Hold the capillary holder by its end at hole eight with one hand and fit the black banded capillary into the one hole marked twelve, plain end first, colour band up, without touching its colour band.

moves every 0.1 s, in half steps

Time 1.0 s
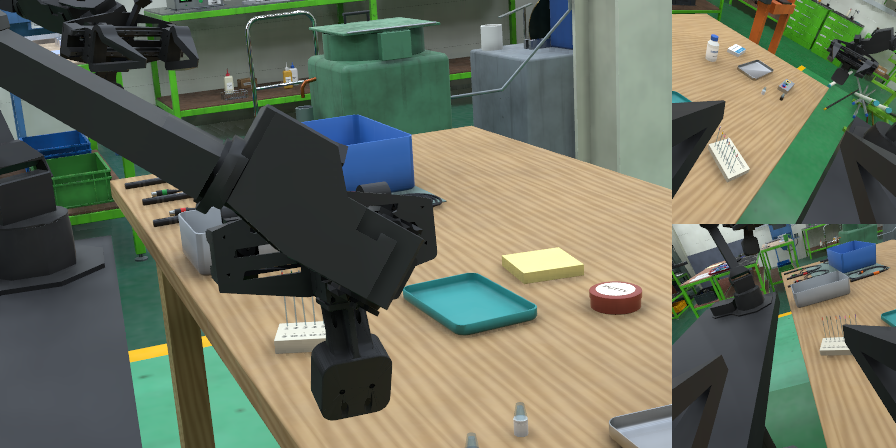C515 R485548443469510595595501531066 L449532543561527426424494435066

R503492501501500497500 L500484500497500497460
R502492514498496496500 L506488499505504491460
R503494534493488494500 L515496500518510481460
R503496558486478493500 L527508501532516470482
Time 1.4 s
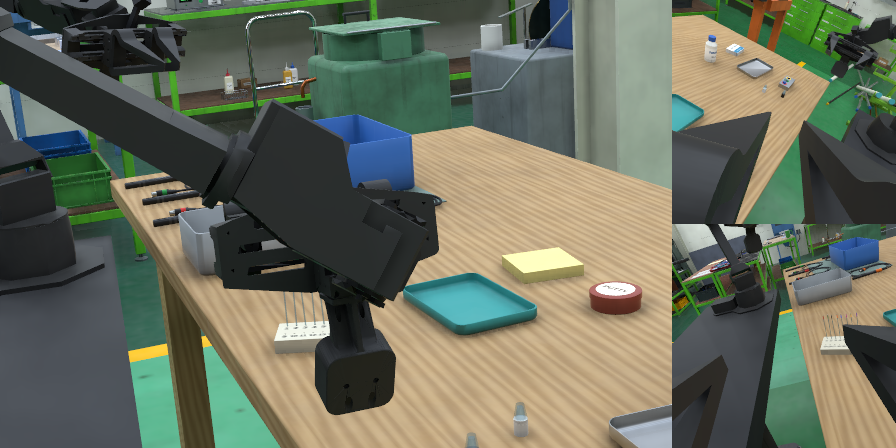C515 R485549446467513593594501533066 L450533542560529425421502438007

R504500575481470491500 L538514500543522460500
R505506586477466489500 L543522498551528452500
R508510593474464486500 L545528497555534448500
R507512600470462483500 L547534496559542442500
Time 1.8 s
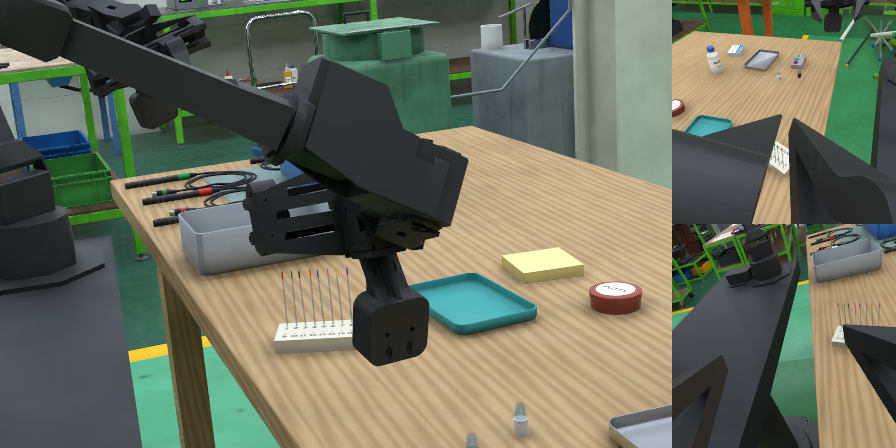C515 R486551458451526583587503550066 L455540542555537425418540459006

R507512605468460479500 L547538496562548438500
R506514608468458478500 L548542495562554434500
R506516608466458474500 L549542493562560429500
R505516606464458470500 L549544491560566426500
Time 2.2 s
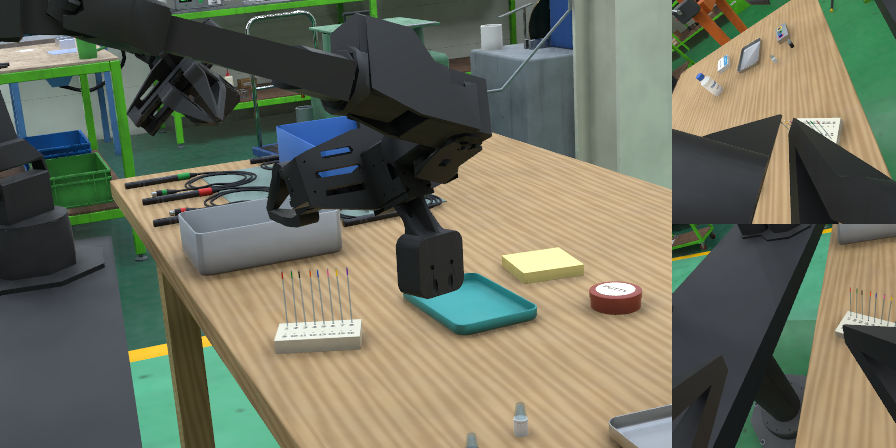C515 R487555475438547563574507567066 L461550541546547425434575507006

R503516607465458468500 L548546489560570424500
R503516602465458463500 L547548487555574424500
R503516598468460460500 L547550487552578421500
R504516591469464457500 L547550487546582419500
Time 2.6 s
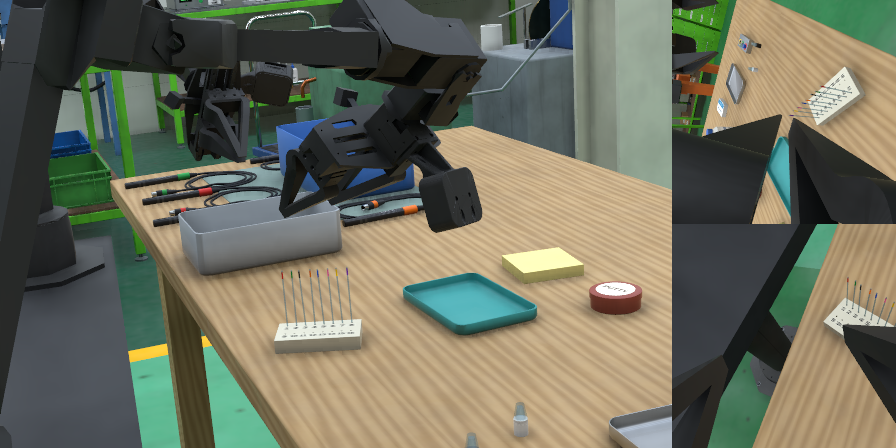C515 R487560490437568537559510580066 L467561539534555424484583553006

R503516582473466455500 L543548489540584420500
R501508574484472450500 L541546488534584420500
R499496569498480444500 L536544488527582421500
R501488564507484439500 L534542487521580422500
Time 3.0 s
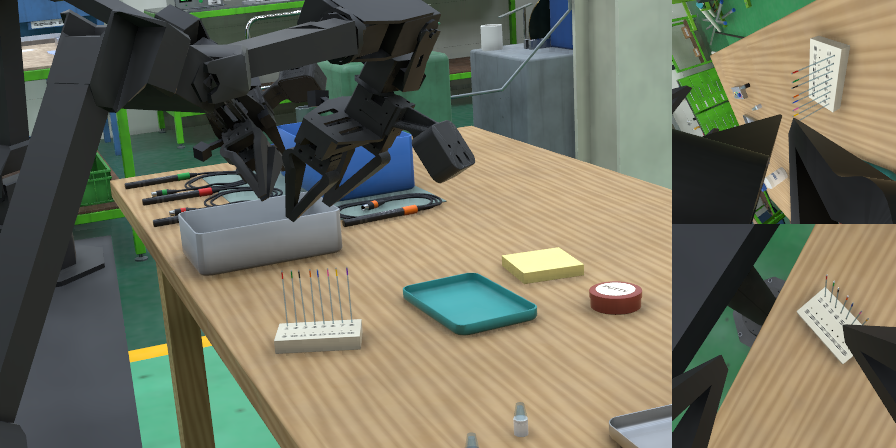C515 R487564501453586521549505587066 L472571538522559422547564561006

R501492559510486440500 L529540487516578424500
R500504553503484446500 L526536486508572428500
R501520546498484453500 L525532486505568429500
R500528538492484459500 L525528486501562436500
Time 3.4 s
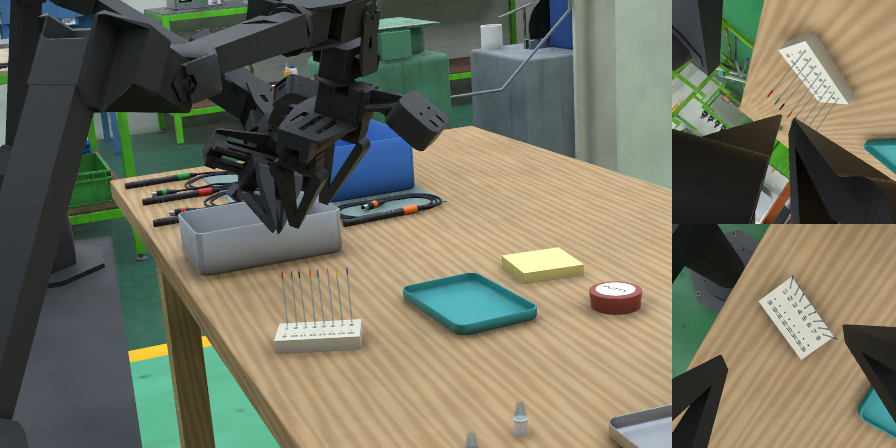C515 R487568509476596517542494591066 L474580536511559420588532535006

R500526529490484465500 L523524487498556439500
R498514521488486470500 L521522488497548446500
R497504517488490475500 L517518490495540452500
R495500513489492481500 L515512491493530461500
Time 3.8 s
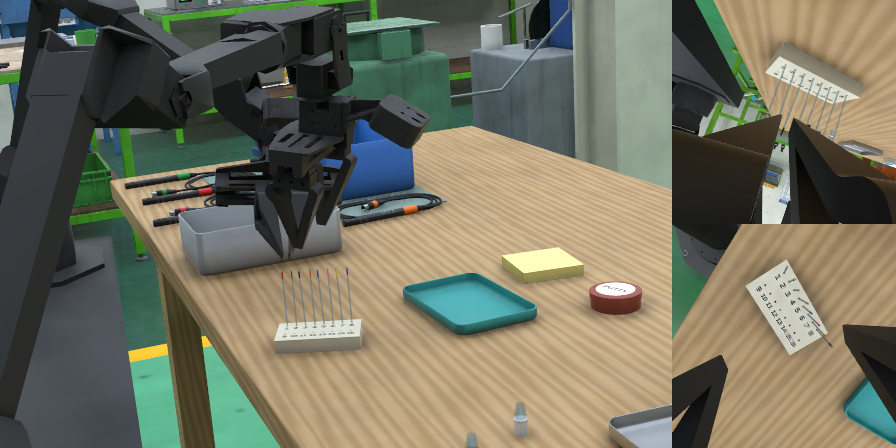C515 R487574511489599507535497594066 L475587534504557418600505508006

R496496511491494486500 L514506491493522470500
R497492508 L515500493493512481500
hold
L514486498497502493500
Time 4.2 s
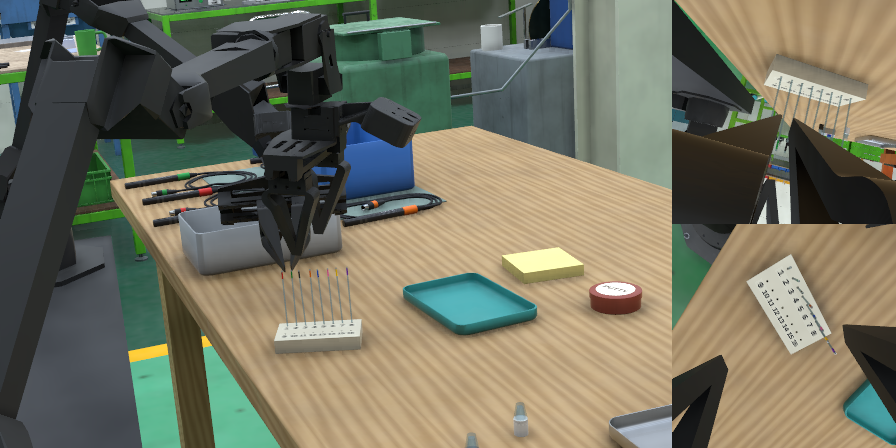C515 R486575512493600502533500595066 L475590533502555417600497500006

hold
hold
R503488507505496502500 L515484493497502495500
R510496508510492511500 L513488481498504496500
R518510511514484520500 L514494469499508498500
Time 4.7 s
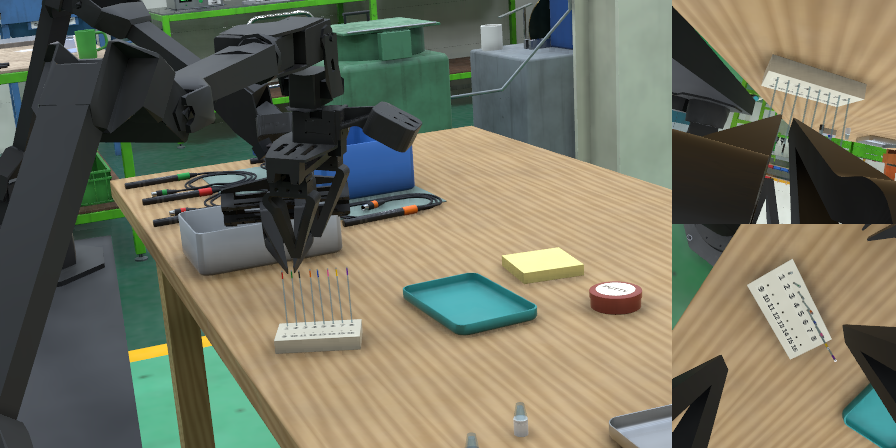C515 R485577512489599503529500596066 L476591533501556417600496499006

R528518513515480528500 L516498459499510498500
R535530513518476534500 L517500450499514498500
R533538514518474538500 L520502449498514496500
R532550512518474538500 L519500451498514496500
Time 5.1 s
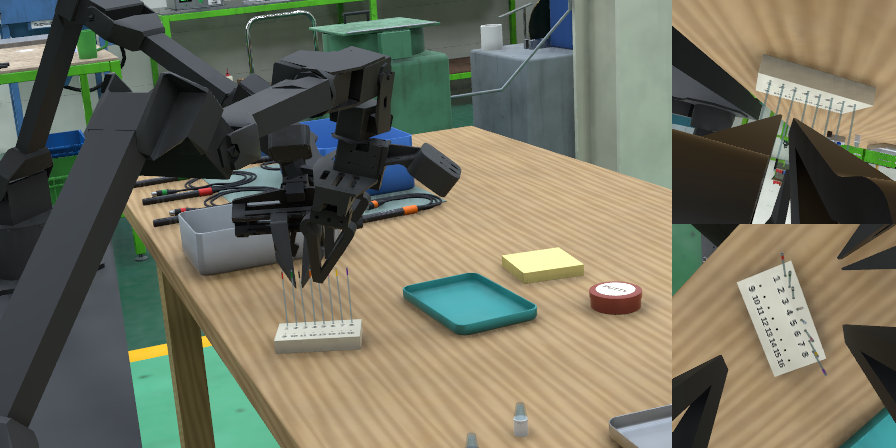C515 R490585514470595506515499599066 L479594527496556418600497493006

R533562509518476534500 L517498457498512496500
R534570502514482526500 L513494465
R534574497509490515500
R527556496 L508484483
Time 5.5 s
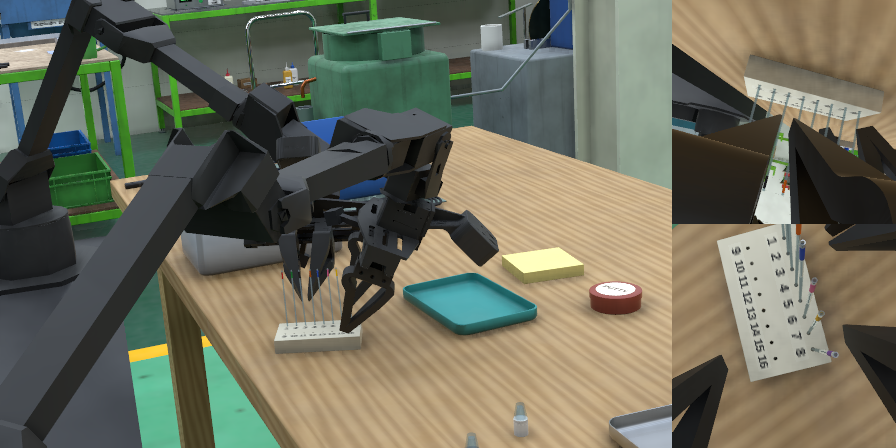C515 R495599513455589506506496600066 L480596523492557418599497489006

R517530499 L506480489497502497500
L506480489
hold
R503488503504500498492
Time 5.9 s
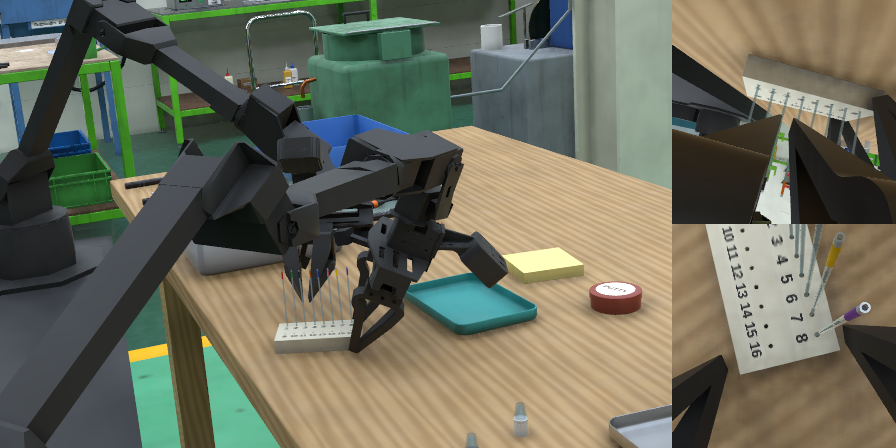C515 R496602513455589507506495600066 L480596523492557418599497488006

R499474507505498497500 L506480489496500495500
R494454516510496498494 L507480486
R491446519512494497500 L507480481495500494500
R491446519513496494492 L505482478
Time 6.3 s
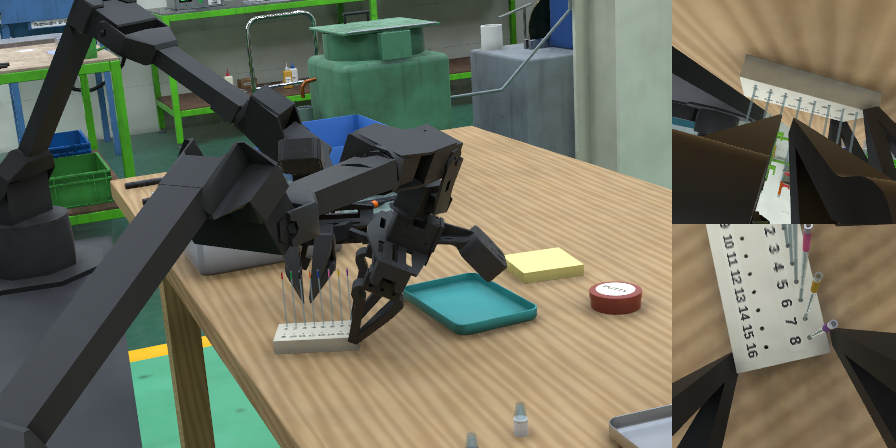C515 R496600514455589508505494600050 L480596522492556418599497489006

R491456515511496495500 L503482474
L503482474495502494500
L505482478
hold
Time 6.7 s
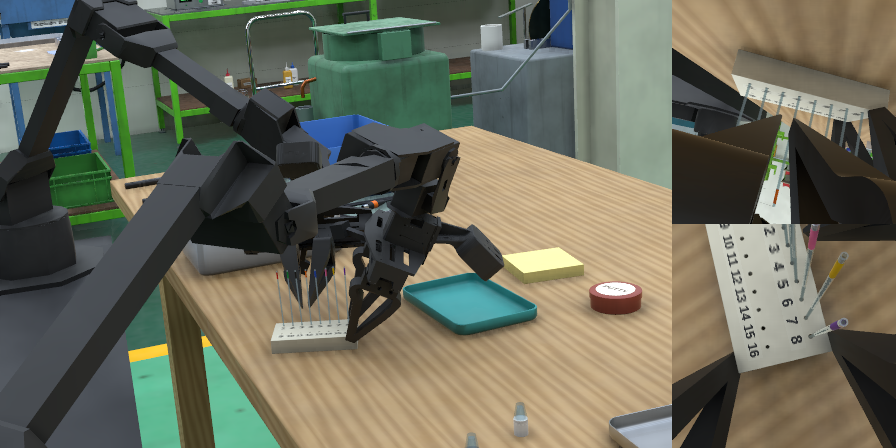C515 R495601514455589508504494600049 L480597520492556418599497489006

R497458512509498496490
hold
hold
L506476489
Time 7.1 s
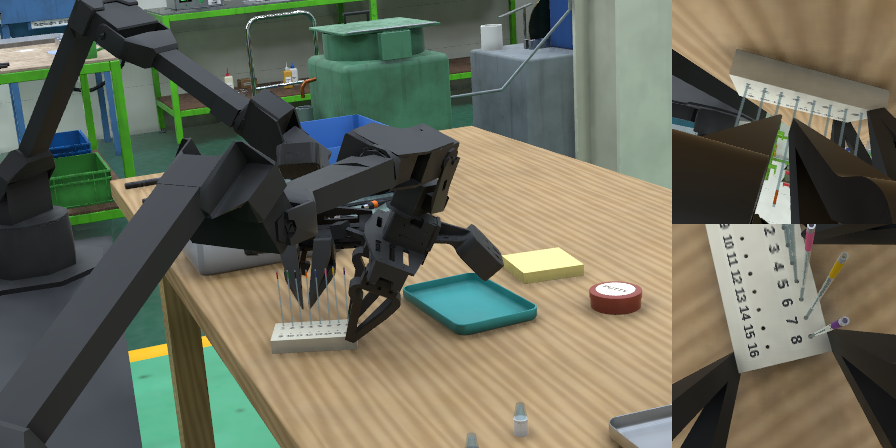C515 R495601514455589508504493600049 L480597520492556418599497489006

R498458510 L500470491495500494500
L495462494
L491462495
L491460495495500494500
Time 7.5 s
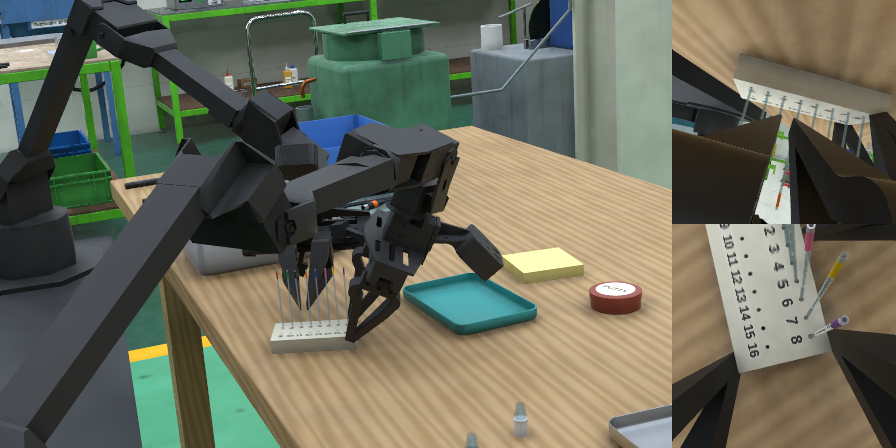C515 R495601514455589508504493600049 L479597521492556418599497489006

hold
L498462490
hold
hold
L501470484495500494500
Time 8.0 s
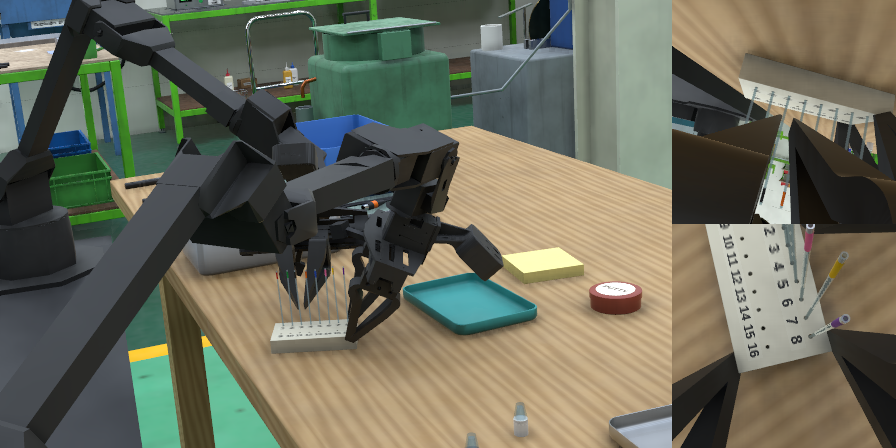C515 R495601514455589508504493600049 L479597521493556417599497490006

L503478479496500495500
L503480474
L501482473
L502482477497500497500
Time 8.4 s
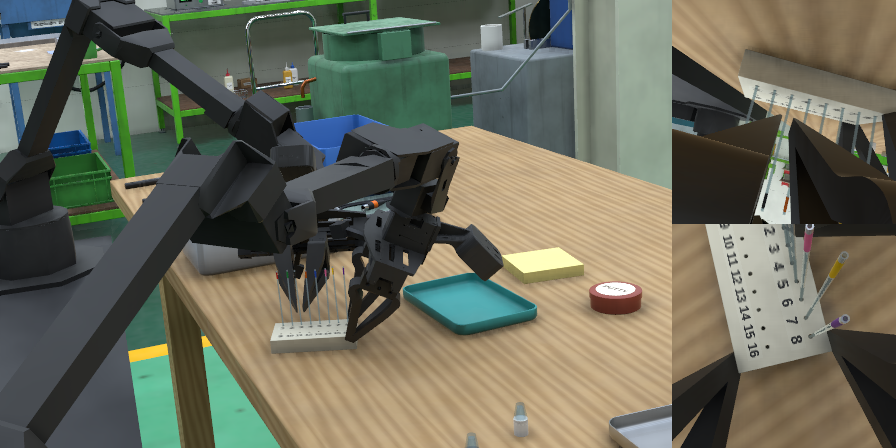C515 R495601514455589508504493600049 L478597519493556417599497489006

hold
L507478486
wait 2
L505484491
L503488492
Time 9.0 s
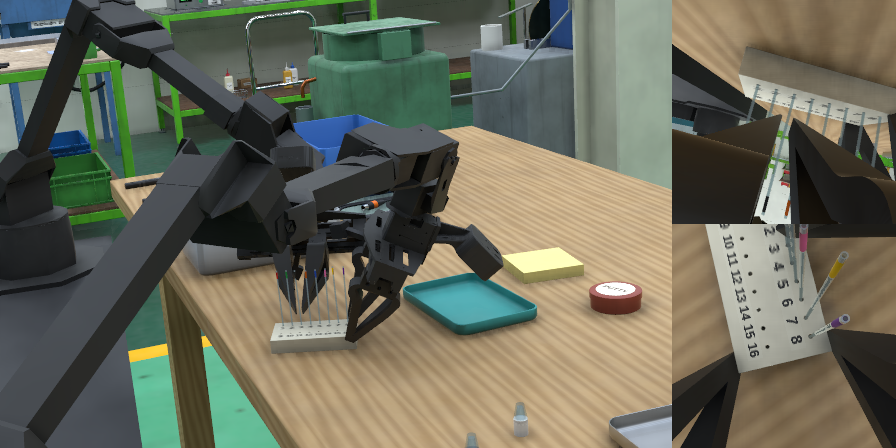C515 R495601514455589508504493600049 L478597518493556417599497490006

hold
hold
hold
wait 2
L501488493498500496494
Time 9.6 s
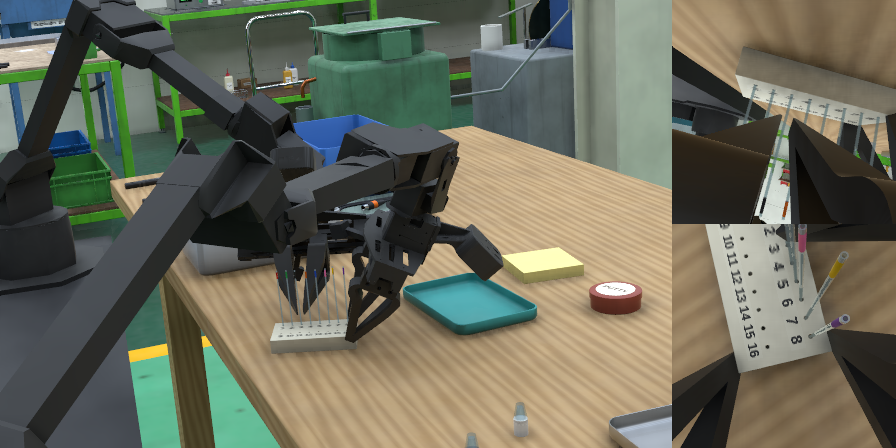C515 R495601514455589508504493600049 L478598518493555417599497490006

hold
hold
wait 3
L505470491496500495500
L508454488494500492500
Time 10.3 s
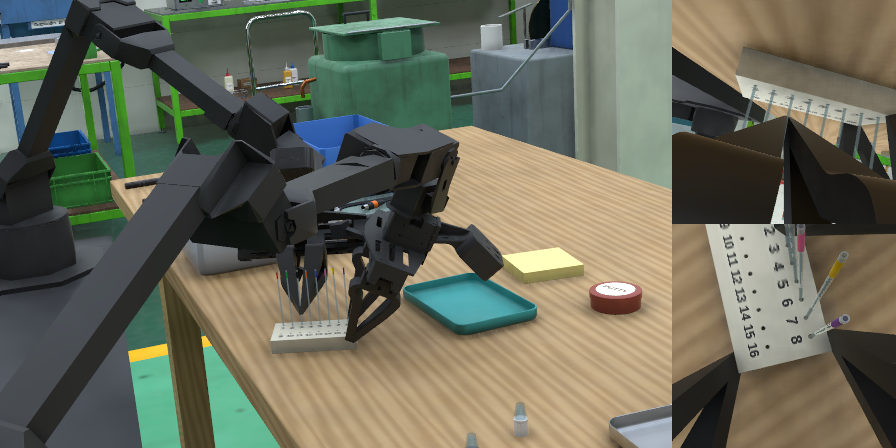C515 R495601514455589508504493600049 L478598518494555417599497490000

L508448488
L508442488
L508436488
L508430488
L508430488
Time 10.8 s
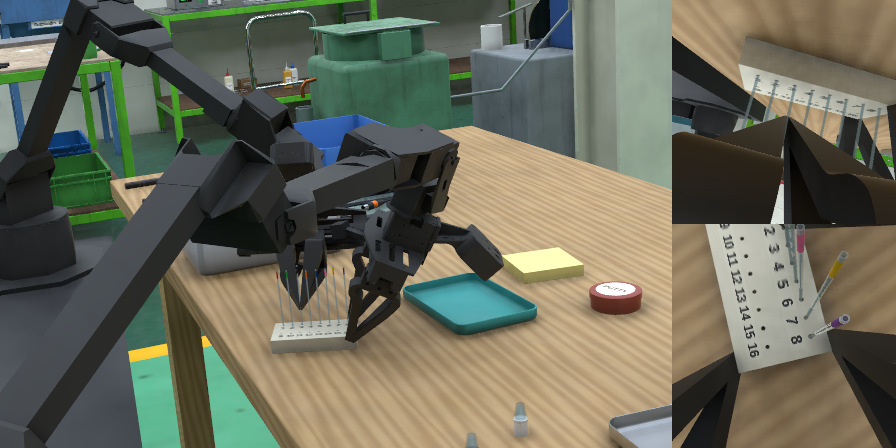C515 R495601514455589508504493600049 L479596518494556417600497491000

L507430492496498491500
L501434506500484491500
L491438524507466492500
L478446528516440497500
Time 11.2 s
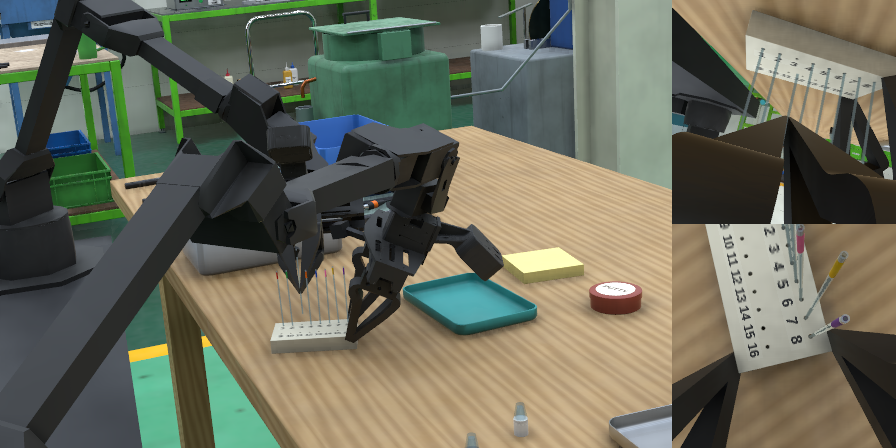C515 R495601514455589508504493600049 L479591520500558418600496498000

L468452521523422498500
L467456504523422498500
L468458493518434496500
L478460490511450495500
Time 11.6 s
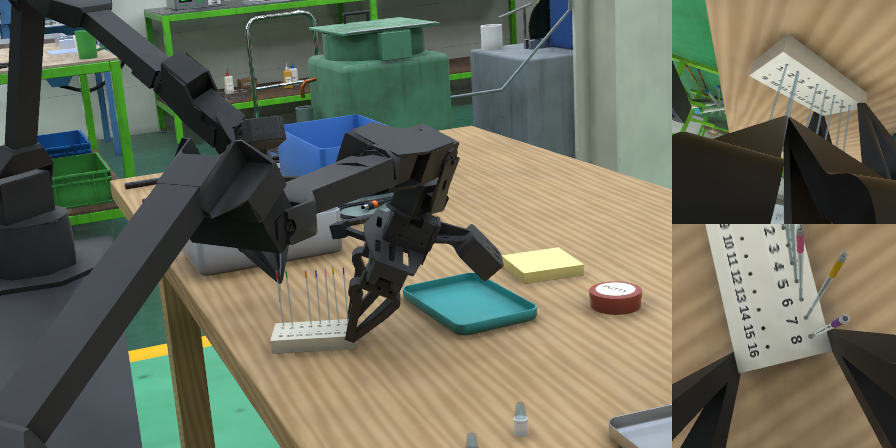C515 R495601514455589508504493600049 L474589522529570434592498539000

L489460494507462492500
L497454493505470491500
L499450487502476490500
L498450481501476493500
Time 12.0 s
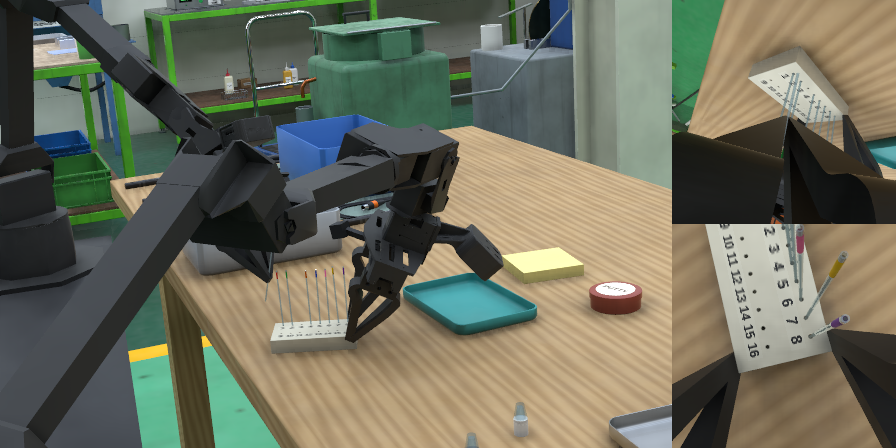C515 R495601514455589508504493600049 L472588522541574446581498558000

L497452479500474491500
L494456478498474490500
L492464482496476486500
L492476482496480486500
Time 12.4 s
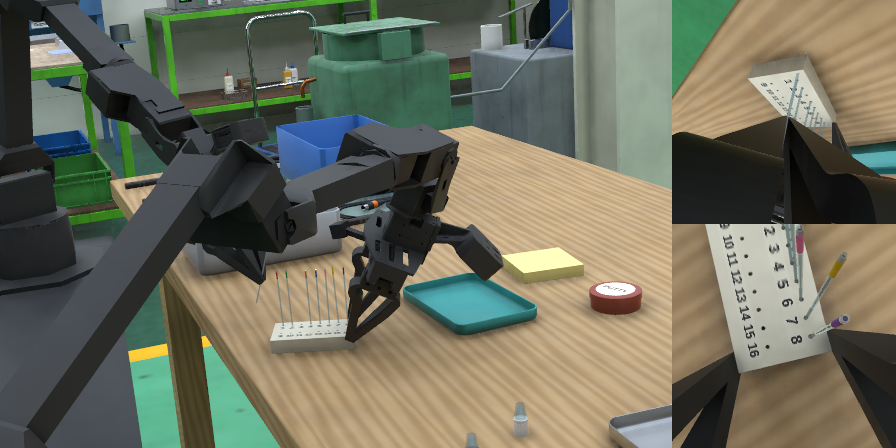C515 R495601514455589508504493600049 L470588521549575455569498572000

L490488483496480486500
L489484476495474485500
L490478469492466484500
L489476461492454477500
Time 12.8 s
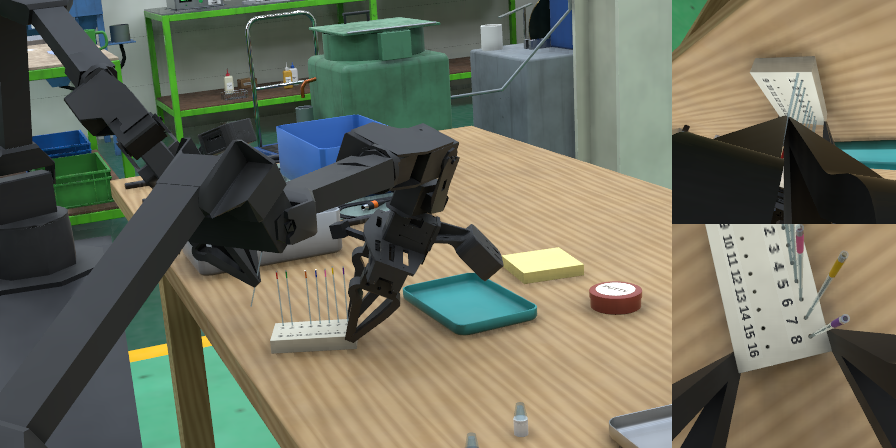C515 R495601514455589508504493600049 L469588519559572463555499584000

L493468451489440472500
L501464440489420466500
L507466435489406461500
L519468441491406462500
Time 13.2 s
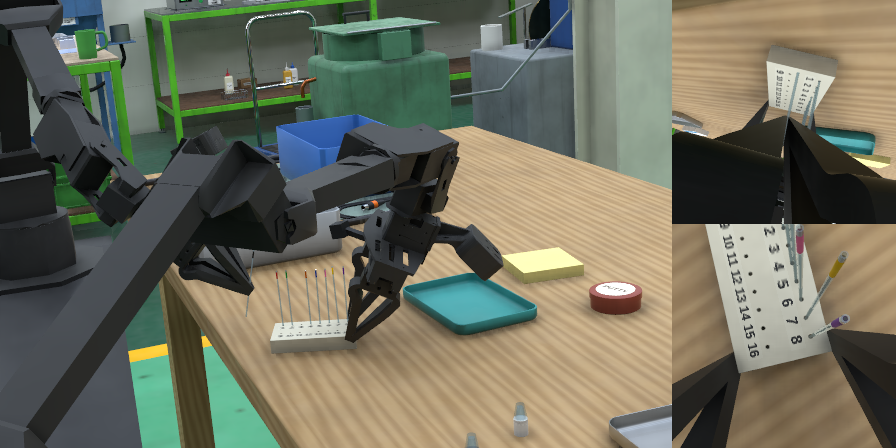C515 R495601514455589508504493600049 L468587513578561488516498599000

L527474454496418467500
L527476472497444479500
hold
L509478491493486494500
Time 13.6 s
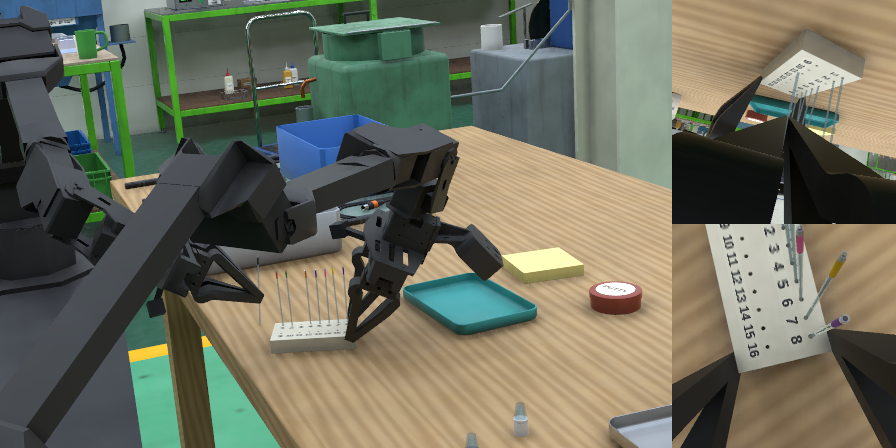C515 R495601514455589508504493600049 L472587508585550519480498598000

hold
L503478492494498496500
L506478493
L521478497496500495500
L537476505499502494500
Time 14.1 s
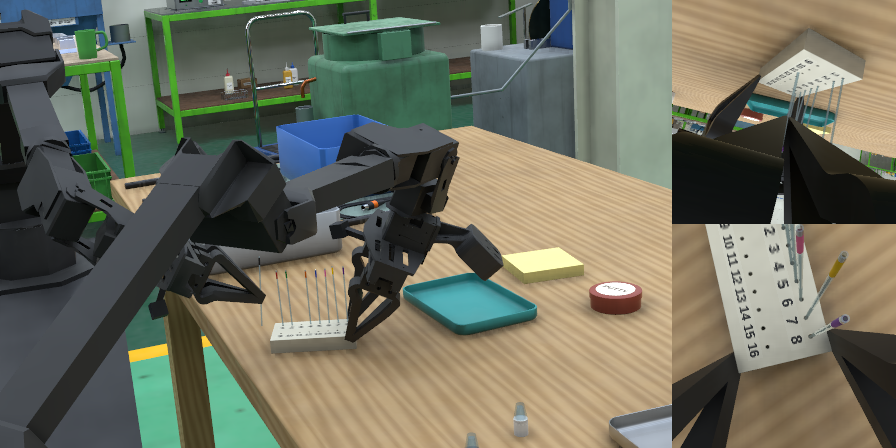C515 R495601514455589508504493600049 L472587507584550520478498598000

L556476512
L569476516500500491500
L567480515
L554488512
